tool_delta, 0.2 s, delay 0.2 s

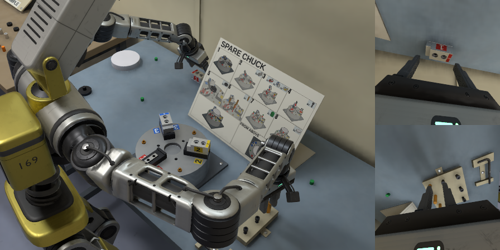R 207 929 694, 1 100 0, -82 1 -57, 26. L 43 977 1384, 31 91 29, -69 0 72, 84. Base. Camera 1032, 0 68 74, 100 1 0

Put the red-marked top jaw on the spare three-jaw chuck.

R500500500 L504499507500500499500 B500500500
